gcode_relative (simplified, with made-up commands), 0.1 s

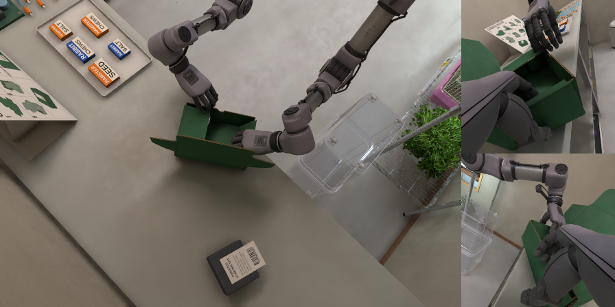R 542 -44 925, -9 27 -96, 6 96 27, 57, tips 15 5 124, 23 78 125, 5 76 125, -14 84 122, -36 87 110. L 561 156 887, 1 -16 -99, -54 83 -14, 38, tips 15 -21 124, 23 -73 126, 5 -74 126, -13 -74 121, -34 -74 109. Base. Camera 975 252 1961, -31 -10 -95, -64 76 13

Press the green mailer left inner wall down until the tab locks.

T1 G91 G1 X-0.7 Y0.6 Z1.6 A1.0 B3.6 C-0.9 S56.6
T1 M100 (little) -0.6 1.2 -0.5
T2 G91 G1 X0.0 Y0.0 Z0.0 A0.0 B0.0 C0.0 S37.8
